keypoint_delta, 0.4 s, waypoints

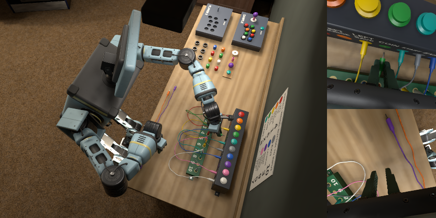R -43 1311 486, 7 99 -13, -82 13 56, 20. L 304 1330 590, 33 92 -20, -36 -7 -93, 11. Base. Camera 1396, -1 87 49, 100 1 0

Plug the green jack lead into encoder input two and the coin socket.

R439542464455490456446480441 L500500500504501510496500491 B500500500
